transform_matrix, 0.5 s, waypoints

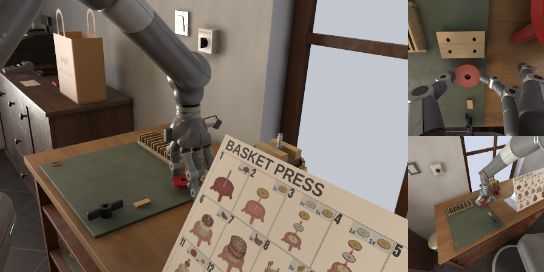R 534 310 853, 0 0 -100, 33 -94 0, 52, tips 0 -58 176, 30 97 176, 0 18 177, -30 98 175. Base. Camera 345 -508 1316, 25 89 -38, 97 -26 3
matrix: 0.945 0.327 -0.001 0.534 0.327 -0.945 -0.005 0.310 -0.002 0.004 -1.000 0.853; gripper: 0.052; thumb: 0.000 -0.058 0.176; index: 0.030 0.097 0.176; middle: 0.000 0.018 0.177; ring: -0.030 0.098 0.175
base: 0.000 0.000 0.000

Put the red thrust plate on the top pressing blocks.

matrix: 0.995 0.095 -0.003 0.577 0.095 -0.995 -0.008 0.278 -0.003 0.008 -1.000 0.953; gripper: 0.038; thumb: 0.000 -0.026 0.172; index: 0.030 0.094 0.176; middle: 0.000 -0.022 0.156; ring: -0.030 0.099 0.175
